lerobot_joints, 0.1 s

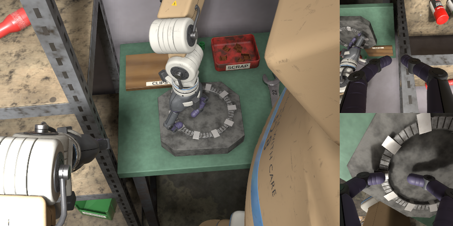R joints 88 38 -117 124 -67 -17 -59, 277 -259 46, 0 0 -100, -63 -78 0, 31, tips 0 -24 130, 0 24 131. L joints 98 13 -80 93 -68 4 8, 420 -33 290, 15 -54 -83, 97 26 0, 14, tips 0 15 146, 0 -15 147. Torso joints 593. Base. Camera 168 264 896, 15 -53 -83, -98 -19 -6
{"right_j1.pos": 87.8, "right_j2.pos": 38.3, "right_j3.pos": -116.7, "right_j4.pos": 123.7, "right_j5.pos": -66.9, "right_j6.pos": -17.2, "right_j7.pos": -58.9, "right_grip.pos": 25, "right_thumb_x.pos": 0.0, "right_thumb_y.pos": -24.3, "right_thumb_z.pos": 129.8, "right_index_x.pos": 0.0, "right_index_y.pos": 23.7, "right_index_z.pos": 130.6, "left_j1.pos": 98.1, "left_j2.pos": 13.2, "left_j3.pos": -79.7, "left_j4.pos": 92.7, "left_j5.pos": -67.7, "left_j6.pos": 4.1, "left_j7.pos": 8.1, "left_grip.pos": 11, "left_thumb_x.pos": 0.0, "left_thumb_y.pos": 15.5, "left_thumb_z.pos": 146.4, "left_index_x.pos": 0.0, "left_index_y.pos": -15.2, "left_index_z.pos": 146.7, "t1.pos": 592.9, "forward.pos": 0.0, "left.pos": 0.0, "turn_left.pos": 0.0}

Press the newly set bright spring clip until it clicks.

{"right_j1.pos": 86.7, "right_j2.pos": 38.3, "right_j3.pos": -117.0, "right_j4.pos": 122.8, "right_j5.pos": -66.2, "right_j6.pos": -18.0, "right_j7.pos": -59.9, "right_grip.pos": 25, "right_thumb_x.pos": 0.0, "right_thumb_y.pos": -24.7, "right_thumb_z.pos": 130.3, "right_index_x.pos": 0.0, "right_index_y.pos": 24.1, "right_index_z.pos": 130.5, "left_j1.pos": 98.2, "left_j2.pos": 13.1, "left_j3.pos": -79.8, "left_j4.pos": 92.6, "left_j5.pos": -67.7, "left_j6.pos": 4.1, "left_j7.pos": 8.1, "left_grip.pos": 11, "left_thumb_x.pos": 0.0, "left_thumb_y.pos": 15.4, "left_thumb_z.pos": 146.4, "left_index_x.pos": 0.0, "left_index_y.pos": -15.4, "left_index_z.pos": 147.0, "t1.pos": 592.8, "forward.pos": 0.0, "left.pos": 0.0, "turn_left.pos": 0.0}
